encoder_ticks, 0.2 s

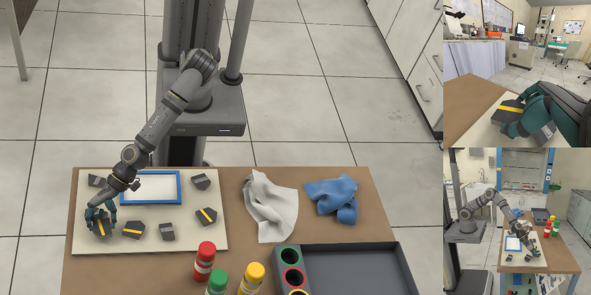R joints 1 46 -34 92 -53 -2 135, 597 -293 49, 62 6 -78, 11 -99 0, 29, tips 12 10 104, 12 67 105, 5 37 57. Torso joints 535. Base. Camera 1385 -203 1302, -65 17 -75, 10 99 13
2060,2570,1661,3100,1441,2025,3590,29,12,10,104,12,67,105,5,37,57,535,0,0,2048

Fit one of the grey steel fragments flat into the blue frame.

2061,2481,1572,3247,1311,1733,3493,14,14,23,103,14,53,103,5,37,55,535,0,0,2048
